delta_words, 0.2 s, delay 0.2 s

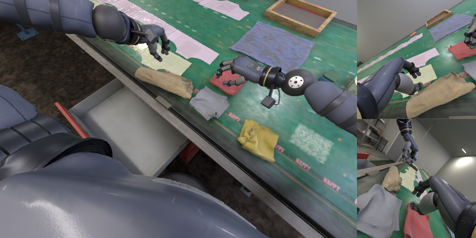R 166 410 389, -42 83 36, -64 -55 54, 21, tips 15 29 124, 23 65 125, 6 65 125, -10 40 66, -21 39 60. L -60 360 458, 21 97 12, -47 21 -86, 18, tips 15 -30 125, 24 -63 125, 6 -63 125, -10 -40 66, -22 -39 60. Base. Head 22 62. Camera 1347, 0 88 47, 100 0 0

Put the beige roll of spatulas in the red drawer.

R right 0t500500500i500500500m500500500r500500500l501500499 L left 13 down 23 near 13 tipnear 5 ccw 2 tipleft 6 close 1t500501499i500500500m500499500r500500500l500500500
